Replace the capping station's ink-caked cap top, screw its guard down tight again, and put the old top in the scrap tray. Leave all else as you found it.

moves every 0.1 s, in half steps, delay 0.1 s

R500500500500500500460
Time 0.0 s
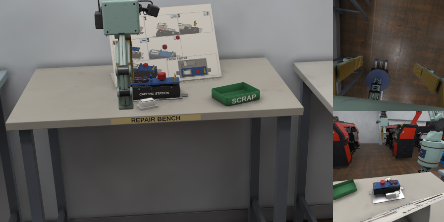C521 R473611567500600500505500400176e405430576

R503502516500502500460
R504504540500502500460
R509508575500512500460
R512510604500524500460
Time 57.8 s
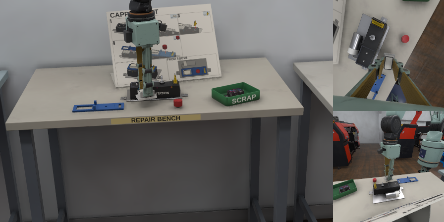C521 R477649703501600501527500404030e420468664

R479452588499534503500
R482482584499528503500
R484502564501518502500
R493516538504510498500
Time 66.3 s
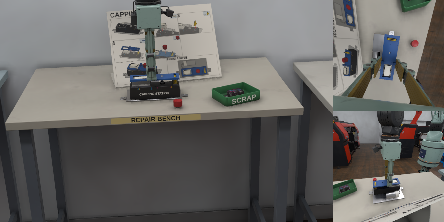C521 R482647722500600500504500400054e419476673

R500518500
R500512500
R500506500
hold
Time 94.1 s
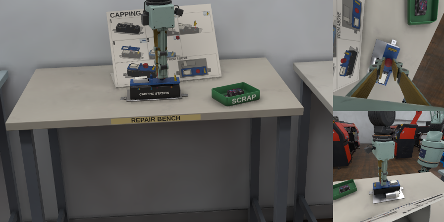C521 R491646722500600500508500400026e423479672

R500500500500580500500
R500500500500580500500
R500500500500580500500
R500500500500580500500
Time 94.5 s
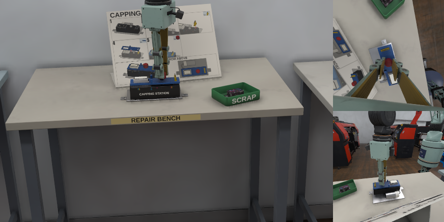C521 R491646722500600500450500413026e423479672

R500500500500580500500
R500500500500580500500
R500500500500578500500
R500500500500578500500
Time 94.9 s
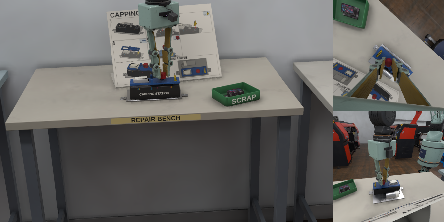C521 R491646722500600500409500457026e423479672

R500500500500580500500
R500500500500580500500
R500500500500580500500
R500500500501578502500
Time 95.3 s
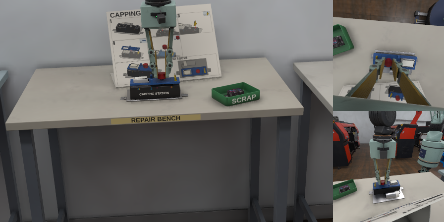C521 R491646722500600500401501517026e423479672

R500500500501580502500
R500500500500574500500
R500500500500546500500
hold
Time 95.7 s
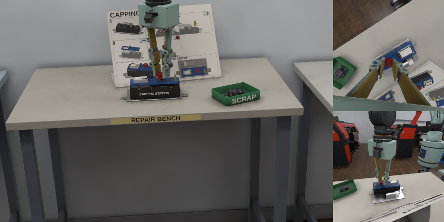C521 R491646722500600500425500566026e423479672

R500500500500502500500
hold
R500500500500500500510
hold
R500500500500492500500
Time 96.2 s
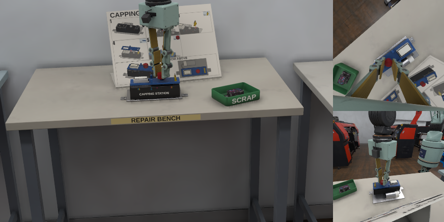C521 R491646722500600500427500568027e423479672

R500500500500464500500
R500500500500436500500
R500500500501422502500
R500500500501420502500
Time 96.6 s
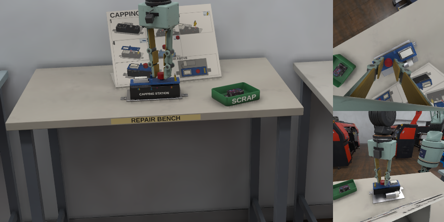C521 R491646723500600500409500540037e423480672

R500500500500420500500
R500500500500420500500
R500500500500422500500
R500500500500422500500
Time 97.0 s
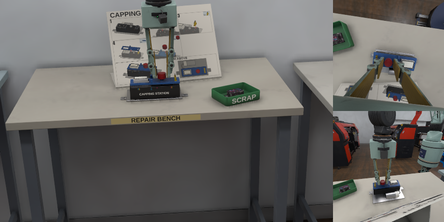C521 R491646723500600500402500481037e423480672

R500500500500420500500
R500500500500420500500
R500500500500420500500
R500500500500420500500
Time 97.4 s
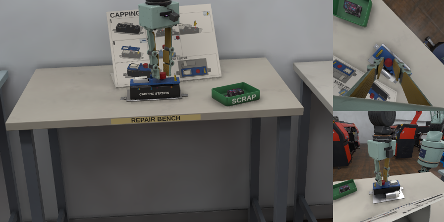C521 R491646722500600500430500428037e423480672

R500500500500420500500
R500500500500422500500
R500500500500422500500
R500498500500420500500
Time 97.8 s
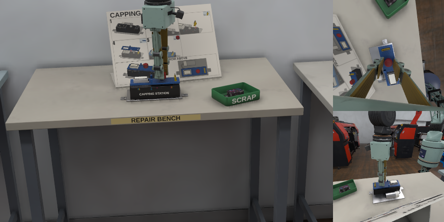C521 R491646722500600500483500401037e423479672

R501500502500420500500
R500500500500422500500
R500500500500420500500
R500500500500420500500
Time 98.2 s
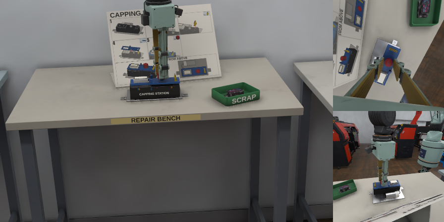C521 R491646722500600500542500409037e423479672

R500500500500420500500
R500500500500422500500
R500500500500422500500
R500500500500420500500
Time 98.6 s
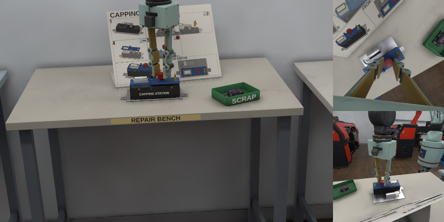C521 R491646723500600500586500450037e423479672

R500500500500420500500
R500500500500422500500
R500500500500422500500
R500500500500420500500
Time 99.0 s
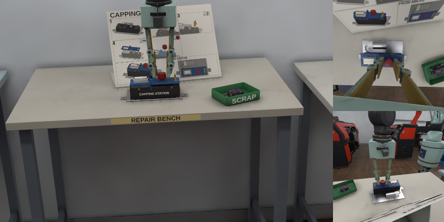C521 R491646723500600500600500508037e423480672

R500500500500420500500
R500500500500420500500
R500500500500420500500
R500500500500420500500
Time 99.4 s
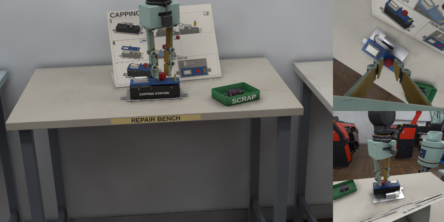C521 R491646723500600500577500563037e423480672

R500500500500420500500
R500500500500422500500
R500500500500422500500
R500500500500420500500
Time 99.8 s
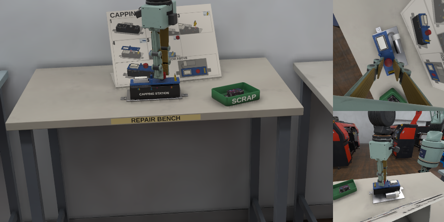C521 R491646723500600500528500596037e423480672

R500500500500420500500
R500500500500420500500
R500500500500426500463
R500500500500456500500
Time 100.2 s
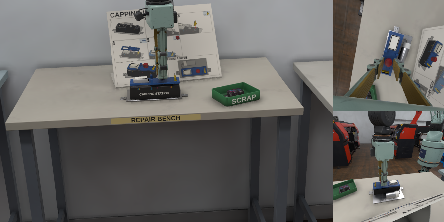C521 R491646723500600500468500595037e423480672

R500500500500492500500
R500500500500534500500
R500500500500564500500
R500500500500578500500
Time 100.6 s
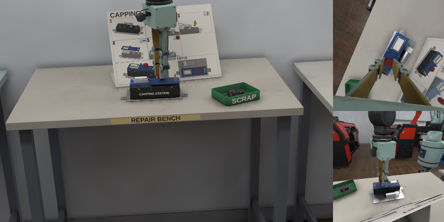C521 R491646723500600500473500596029e423480672

R500500500500580500500
R500500500500580500500
R500500500500580500500
R500500500500580500500
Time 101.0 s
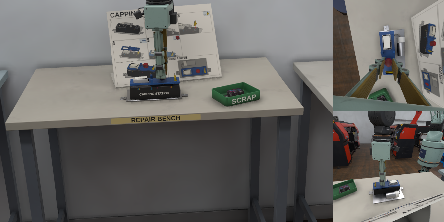C521 R491646722500600500533500595028e423480672

R500500500500580500500
R500500500500580500500
R500500500500578500500
R500500500500578500500
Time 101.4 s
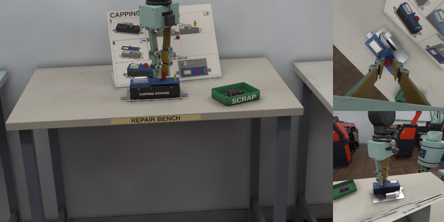C521 R491646722500600500581500559028e423480672

R500500500500580500500
R500500500500580500500
R500500500500580500500
R500500500500580500500
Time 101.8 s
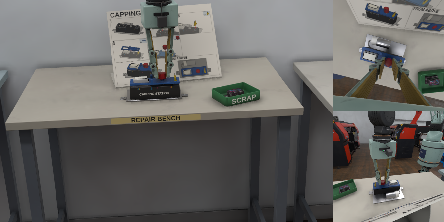C521 R491646722500600500600500503028e423480672

R500500500500580500500
R500500500500578500500
R500500500500580500500
R500500500500580500500
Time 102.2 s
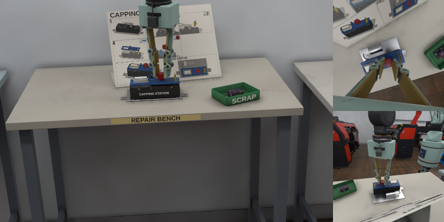C521 R491646722500600500584500445028e423480672

R500500500500580500500
R500500500500578500500
R500500500500578500500
R500500500500580500500
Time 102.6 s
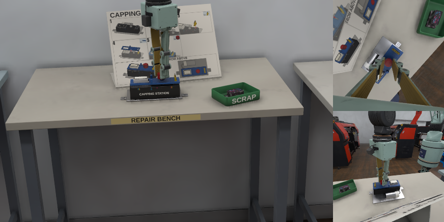C521 R491646722500600500538500407028e423479672

R500500500500580500500
R500500500500580500500
R500500500500580500500
R500500500500580500500
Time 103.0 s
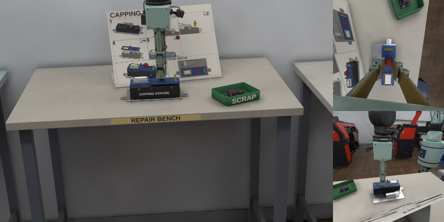C521 R491646722500600500478500402028e423479672

R500500500500580500500
R500500500500580500500
R500500500500580500500
R500500500500578500500
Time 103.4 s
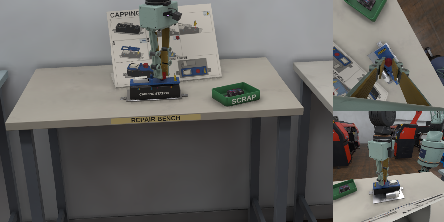C521 R491646723500600500426500432028e423479672

R500500500500580500500
R500500500500580500500
R500500500500580500500
R500500500500578500500
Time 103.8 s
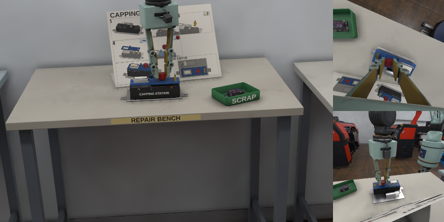C521 R491646723500600500401500487028e423479672

R500500500500578500500
R500500500500580500500
R500500500500580500500
R500500500500574500500
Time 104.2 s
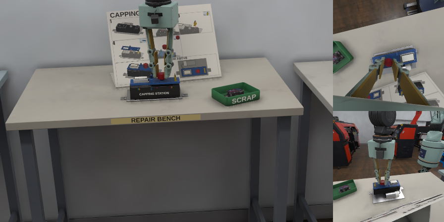C521 R491646723500600500411500545028e423480672

R500500500500546500500
hold
hold
hold
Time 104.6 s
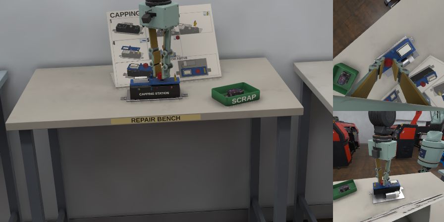C521 R491646723500600500427500568028e423480672

R500500500500500500510
R500500500500492500508
R500500500500464500500
R500500500500436500500
R500500500500422500500
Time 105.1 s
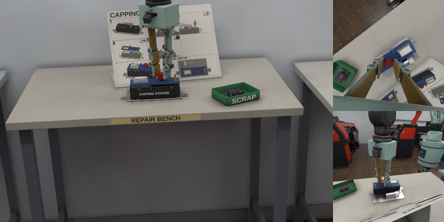C521 R491646723500600500416500554037e423480672

R500500500501420502500
R500500500501420502500
R500500500500422500500
R500500500500422500500
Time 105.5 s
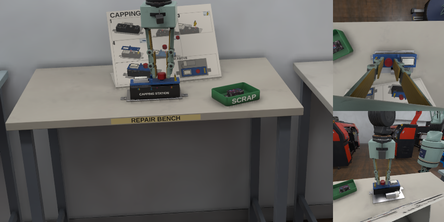C521 R491646722500600500400500496037e423480672

R500500500500420500500
R500500500500420500500
R500500500500420500500
R500500500500420500500
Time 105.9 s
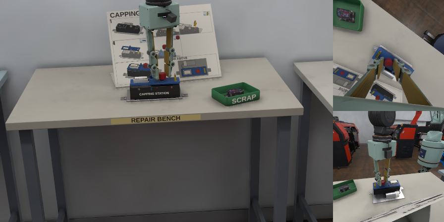C521 R491646723500600500420500440037e423480672

R500500500500420500500
R500500500500422500500
R500498500500422500500
R500500500500420500500
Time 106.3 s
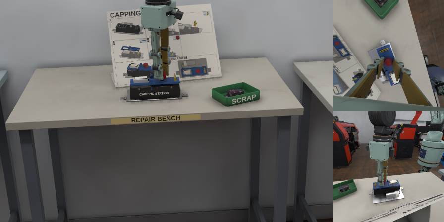C521 R491646722500600500469500405037e423480672

R500500500500420500500
R500500500500420500500
R500500500500422500500
R500500500500430500463
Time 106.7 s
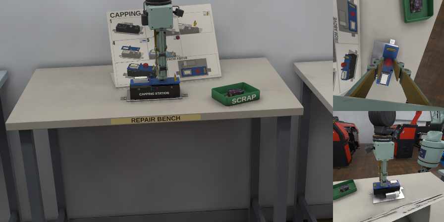C521 R491646723500600500529500404037e423480672

R500500500500458500500
R500500500500496500500
R500500500500538500500
R500500500500570500500
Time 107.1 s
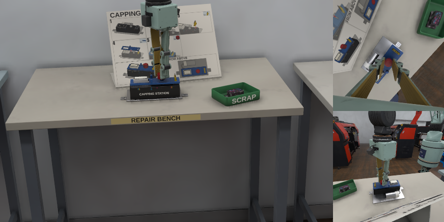C521 R491646722500600500547500412028e423480672

R500500500500582500500
R500500500500582500500
R500500500500584500500
R500500500500582500500
